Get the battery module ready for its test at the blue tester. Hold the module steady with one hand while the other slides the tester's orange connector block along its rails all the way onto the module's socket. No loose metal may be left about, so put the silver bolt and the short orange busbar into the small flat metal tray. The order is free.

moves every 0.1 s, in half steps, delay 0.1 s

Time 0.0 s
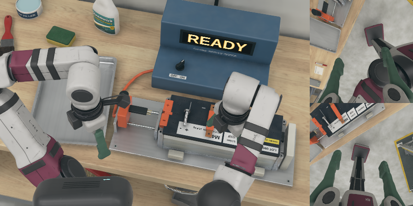C557 R549773403500600500554500416100e535738348 L467764399500600500554500416100e410724411

hold
R500494500 L500494500
R500480500e498480499 L500480500e501480498
R500464500e502468501 L501466498e499464502
R500460500e504462501 L501462498e501458504
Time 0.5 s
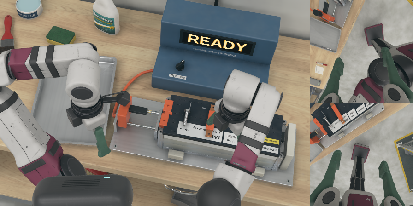C557 R549770403500600500554500416100e535736347 L467761400500600500554500416100e410722411

R500468500e502468501 L498468499e499468502
R500482500e500482500 L500482500e500482500
L500494500
hold
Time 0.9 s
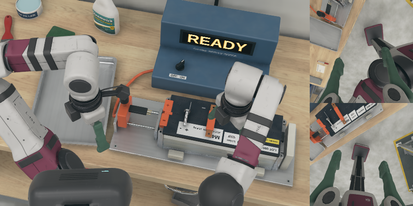C557 R549765403500600500554500416100e535729348 L467755399500600500554500416100e410715411

hold
hold
hold
L502500501
L504500507503500497500
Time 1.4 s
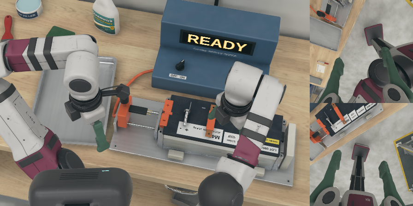C557 R549765403500600500554500416100e535729348 L467755399500600500554500416100e410715411

L509498519504502493500
R500500500 L514498531505504491500
L521500543508504488500
L528498554511504482500
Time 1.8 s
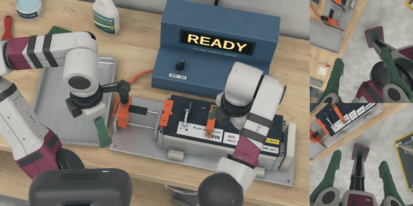C557 R549765403500600500554500416100e535729348 L469755403504600502552500415100e410717414

L536496564512504479500
L542496572513502477500
L548498580516500473500
L555498591517498471500
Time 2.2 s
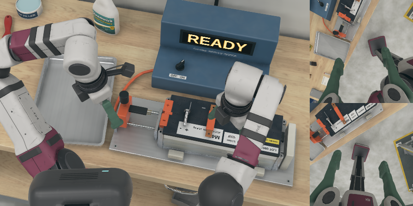C557 R549765403500600500554500416100e535729348 L476755417520598510550499413100e412725423

L562498597514496473500
L566502602514492473500e540560549
L570506603514490473500
L576512603511486476500
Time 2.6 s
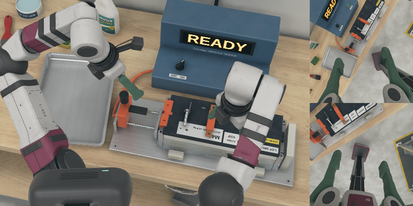C557 R548765403500600500554500416100e535729348 L489755438539590520552496415100e419738436

L581522601508484479500
L585532595507482483500
L585542589504478487500
L588552577496476491500
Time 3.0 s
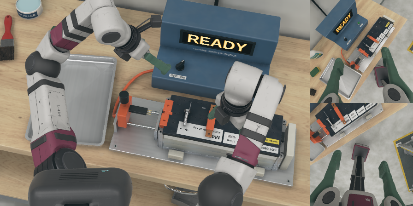C557 R549765403500600500554500416100e535729348 L506760460549582529560492421100e436755445

L587562565489474495500
L586578550482470499500
L582592532472468504500
L576602510466468509500
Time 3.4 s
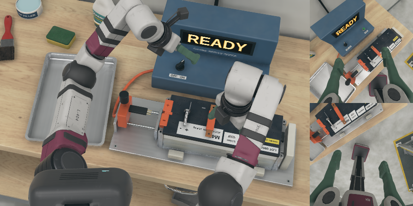C557 R549765403500600500554500416100e535729348 L525774475546584530574483435100e457768447

L568604488465470515500
L558600471465472519500
L548594456469476522500
L538588447472480523500
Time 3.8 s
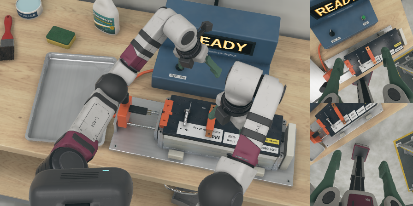C557 R549765403500600500554500416100e535728348 L540797474531594514588477459100e478774441

L531580442479484523500
L523568442483488522500
L516558444485492523500
L512546451488494519500
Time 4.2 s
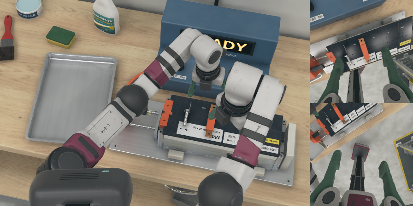C557 R549765403500600500554500416100e535728348 L548815462512599499596488474100e490777434

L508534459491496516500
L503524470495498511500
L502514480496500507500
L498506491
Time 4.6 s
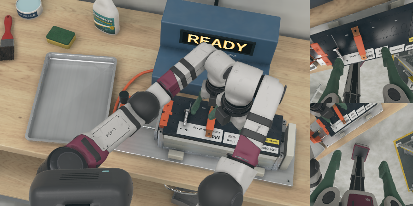C557 R549765403500600500554500416100e535728348 L549823452500600492597499477100e497777429

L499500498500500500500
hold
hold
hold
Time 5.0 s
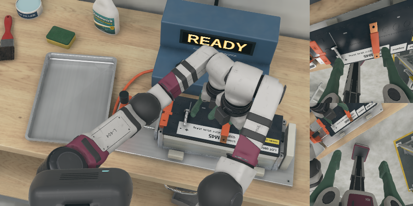C557 R549765403500600500554500416100e535728348 L549824451498600491597500477100e497777428

L502500499500500500460
L512502495504500499460
L522504490507500498460
L527516487511502497500
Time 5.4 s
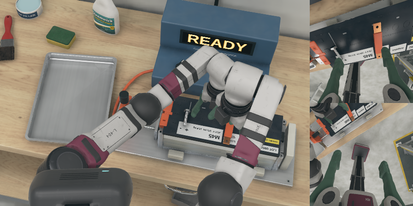C557 R549765403500600500554500416100e535728348 L550824451498600493597500477100e498777428

L529528486511502497460
L519534491509500498460
L509534498504500499460
L502528501
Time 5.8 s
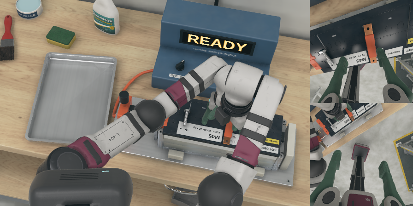C557 R549765403500600500554500416100e535728348 L556829448500600500597500477073e501780424

L500520500
L498514499
L496516499
L496516501499500504460
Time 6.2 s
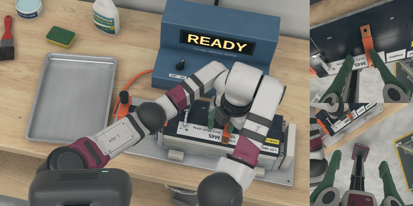C557 R548764403500600500554500416100e535728348 L557833448501600501597499476042e501781424

L496516501499500504460
L496516501499500504461
Re504506501 L493516502
hold
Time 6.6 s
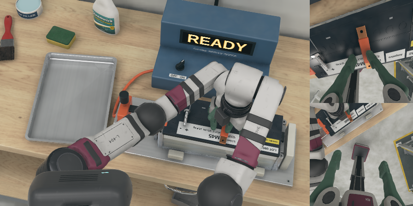C557 R549764402500600500554500416100e535728348 L557833448502600500597498476023e501781424

hold
hold
hold
hold
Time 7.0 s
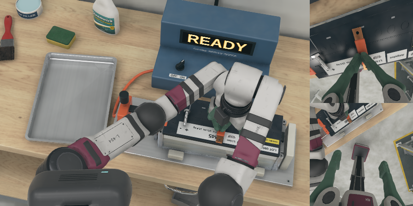C557 R548764403500600500554500416100e535729348 L556834448501600500597499476000e501781424

hold
L498502501
L498488501
L498466501
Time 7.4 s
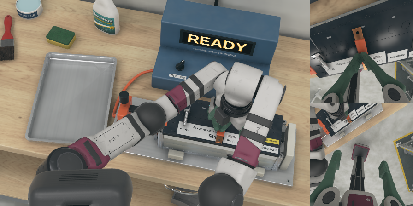C557 R549765403500600500554500416100e535729348 L556834448500600500597500476000e501781424

L498444499
L499448498
hold
L500496500
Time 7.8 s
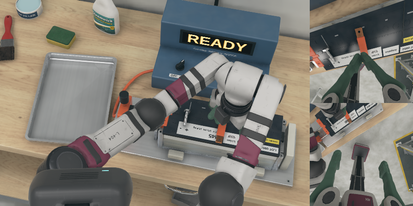C557 R548765403500600500554500416100e535729348 L556824448500600500597500477000e501778425

hold
hold
hold
hold
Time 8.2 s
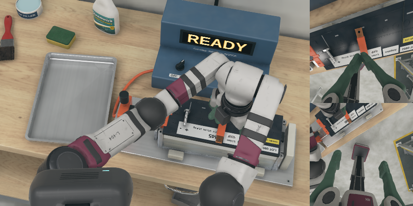C557 R549765403500600500554500416100e536729348 L556824449500600500597500476000e501777425

L499498498500500500540
L501500498500500500540
L500500500500500500540
L500500500500500500540
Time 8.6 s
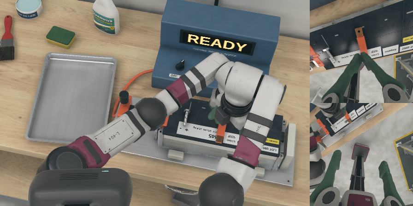C557 R549765403500600500554500416100e536729348 L556824448500600500597500476000e501777425

L500500500500500500540
L500500500500500500540
L500500500500500500540
hold
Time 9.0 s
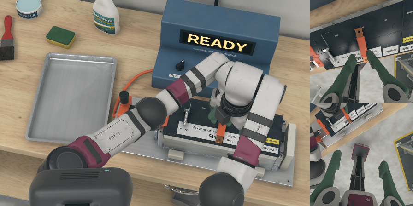C557 R549765403500600500554500416100e536729348 L556824449500600500597500476032e501777425

hold
hold
hold
hold
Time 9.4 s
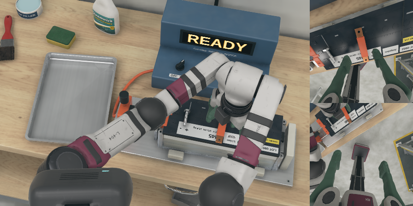C557 R549765403500600500554500416100e536729348 L556824449500600500597500476058e501777425

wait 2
L502514501502502499484
L505530504503502497500
L509538505503502497500
L509540505503502497500
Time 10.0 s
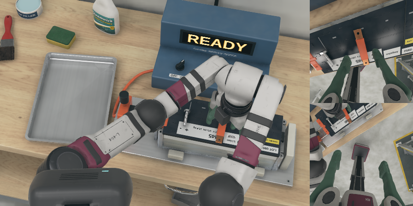C557 R549765403500600500554500416100e536729348 L557828449501600501597499475058e501779424

L508534502503502497500
L502524501
L500512500
hold
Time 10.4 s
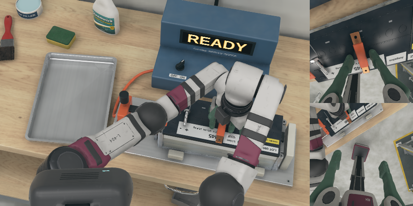C557 R549765403500600500554500416100e536729348 L558835450502600503597498474042e501780423

hold
L500502500500500500460
L500502500500500500460
L500502500500500500460
hold
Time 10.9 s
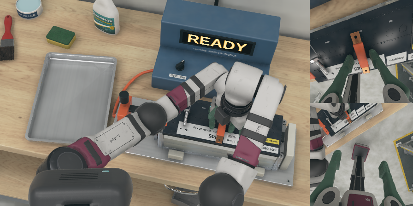C557 R549765403500600500554500416100e536729348 L558835450502600503597499474040e501780423

L502500501501500498463
hold
L500500500500500500500
hold
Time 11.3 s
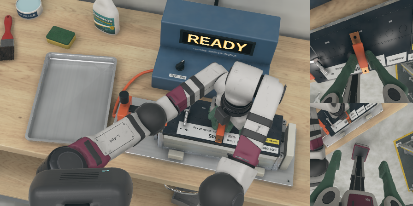C557 R549765403500600500554500416100e536729348 L558835450503600503597498474023e501781423

L500498500
L500484500
L501468498
L499450498
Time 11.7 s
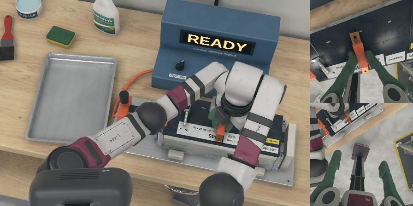C557 R549765403500600500554500416100e536729348 L558833450503600503597498474023e501781423

L499442498
L499460498
hold
L500498500
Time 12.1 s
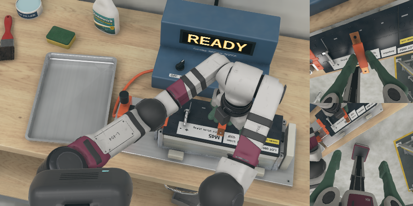C557 R549765403500600500554500416100e536729348 L558824449503600503597498474023e501778424

hold
L497500503
L486500513500498500500
L470500525498494499500
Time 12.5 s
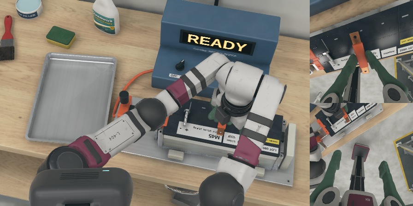C557 R549765403500600500554500416100e536729348 L557824450503600503597498474023e501778425

L445500545496492499500
L428502562496490499500
L420504568498488499500
L418502568498488499500
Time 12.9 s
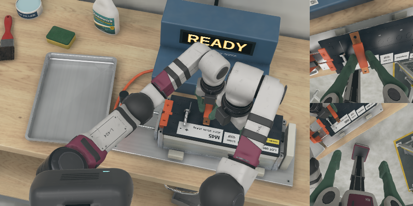C557 R549765403500600500554500416100e536729348 L545824461503600501598497481023e493780431

L416502567498488499500
L417502565500486500500
L417502564502486499500
L417502564502488499500
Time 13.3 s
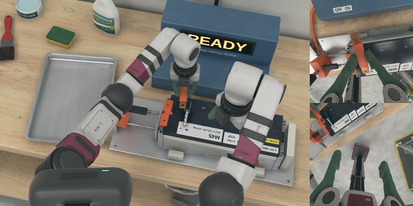C557 R549765403500600500554500416100e535729348 L526825476504600501600496491023e479781438

L415504565502488499500
L413506564504486499500
L413506562505486497500
L412508558505488497500
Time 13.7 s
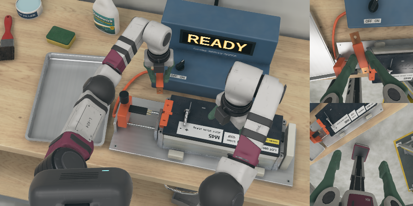C557 R549765403500600500554500416100e536729348 L507826491505600503600495501023e467779443

L411514556507488498500
L408518551509488498500
L407524542509488498500
L405530533506490500500
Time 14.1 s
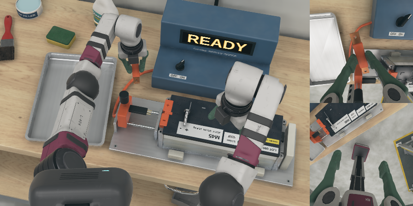C557 R549765403500600500554500416100e536729348 L487830502507599508599492510023e456777445

L403536518504492501500
L402540501501492502500
L407544484497492503500
L411548470495494503500
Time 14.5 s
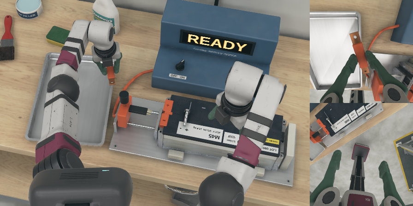C557 R549765403500600500554500416100e536729348 L466839505505599510598493516023e443780444

L413552462493496504500
L419554458493496504500
L428556461494496505500
L440560464495498503500
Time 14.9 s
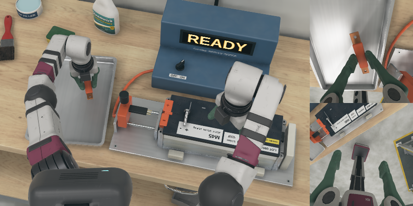C557 R548765403500600500554500416100e536729348 L447851497502600506598497520023e427785440

L465556477
L488546492498500501500
L501530498
L502516501501500502517
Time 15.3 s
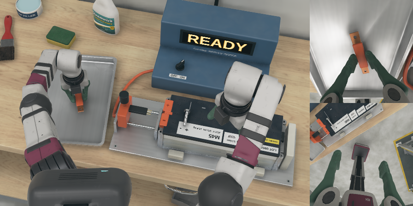C557 R548764403500600500554500416100e536729348 L441862493501600503598498521023e424790436

L500506500
L498502499
hold
hold
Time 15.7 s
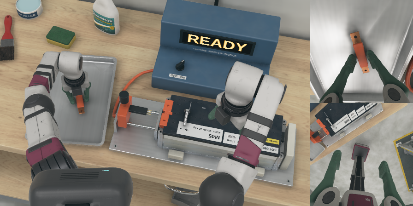C557 R549765403500600500554500416100e536729348 L441864493501600504598499521034e425791436

hold
hold
hold
hold
hold
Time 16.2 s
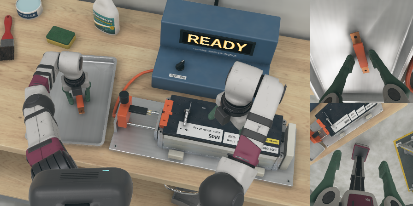C557 R549765403500600500554500416100e536729348 L441864493501600504598499521040e425791436

hold
L501480498
L504458499498500499503
L526438497496504499500
L551426496492508498505
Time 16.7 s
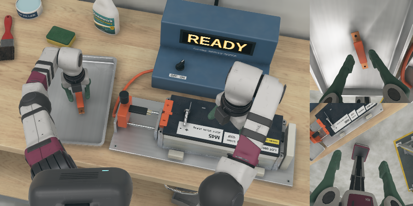C557 R548765403500600500554500416100e536729348 L442858493501600503598499520040e423789437

L570428495490510497500
L582434497490512497508
L589440494490512497500
L592444491488512497500
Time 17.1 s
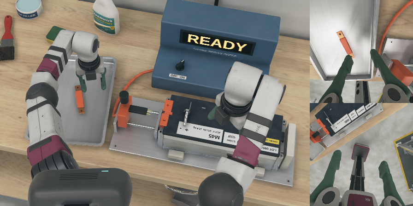C557 R549765403500600500554500416100e536729348 L458842493503600497599498512048e428784440

L593450487488514499500
L596454484490514499505
L596462476492512498500
L598470470492510498504
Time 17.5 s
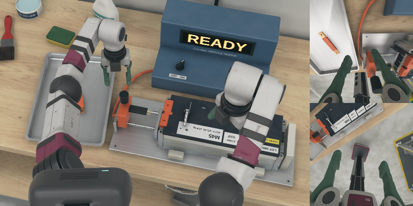C557 R549765403500600500554500416100e536729348 L479831490503599489600497503053e444780444

L598478462490510497500
L596486457488510497500
L595492452488510499500
L594494448488508499500
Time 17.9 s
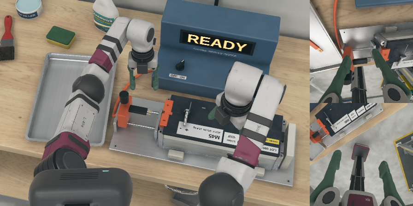C557 R549765403500600500554500416100e536729348 L500827481504598481600495495056e460779444

L591496443490508499500
L588496440490510499500
L580492433489510503500
L570488431488510507500
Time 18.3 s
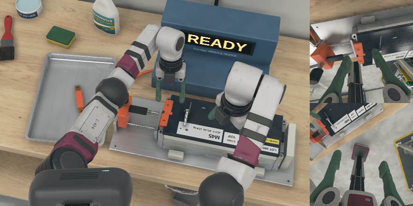C557 R549765403500600500554500416100e535729348 L520826468502596472599495488056e476778441

L550488444491510508500
L528490462494508507500
L512494481496504505500
L504498493
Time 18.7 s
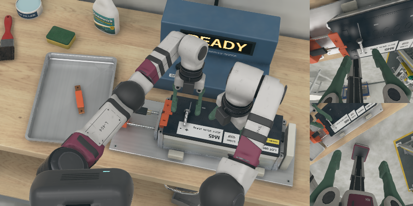C557 R549765403500600500554500416100e535729348 L530824457494594467598500482056e487775436

hold
L498500499
hold
hold
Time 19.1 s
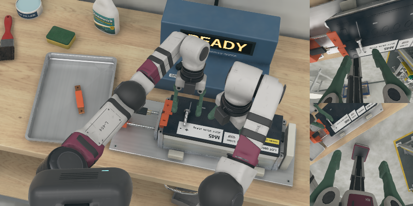C557 R548765403500600500554500416100e535729348 L530824457494594467598500482056e488774436

L499514498500500500473
L497530495
L498540493500502500500
L497540495
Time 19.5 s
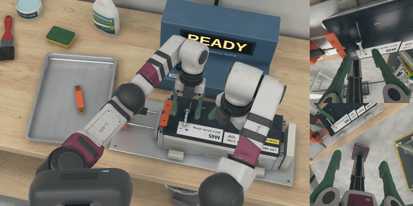C557 R549765403500600500554500416100e535729348 L529828456494594467598500482053e487776436

L499534496
L499524496
L499512498
hold
